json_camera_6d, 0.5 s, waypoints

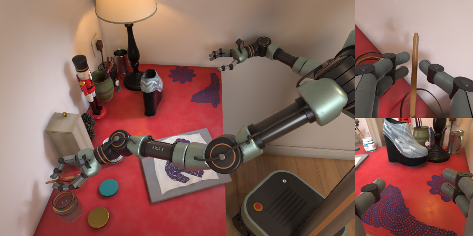R 182 -259 1259, -94 33 -3, -27 -71 65, 80, tips 0 -49 145, 12 48 147, -12 48 147. L -372 193 835, -87 49 2, -48 -86 18, 13, tips 0 16 145, 12 -14 146, -12 -15 146. Camera 889, 0 -67 -74
{"right": {"position": [0.182, -0.259, 1.259], "rotation": [-0.188, -0.622, -0.760, -0.271, -0.711, 0.649], "gripper": 0.080, "thumb": [0.000, -0.049, 0.145], "index": [0.012, 0.048, 0.147], "middle": [-0.012, 0.048, 0.147]}, "left": {"position": [-0.372, 0.193, 0.835], "rotation": [-0.107, -0.148, -0.983, -0.479, -0.859, 0.181], "gripper": 0.013, "thumb": [0.000, 0.016, 0.145], "index": [0.012, -0.014, 0.146], "middle": [-0.012, -0.015, 0.146]}}

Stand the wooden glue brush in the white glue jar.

{"right": {"position": [0.182, -0.259, 1.259], "rotation": [-0.188, -0.621, -0.761, -0.271, -0.711, 0.648], "gripper": 0.080, "thumb": [0.000, -0.050, 0.145], "index": [0.012, 0.049, 0.147], "middle": [-0.012, 0.048, 0.147]}, "left": {"position": [-0.372, 0.193, 0.835], "rotation": [-0.107, -0.148, -0.983, -0.479, -0.859, 0.181], "gripper": 0.004, "thumb": [0.000, 0.014, 0.145], "index": [0.012, -0.009, 0.147], "middle": [-0.012, -0.007, 0.146]}}
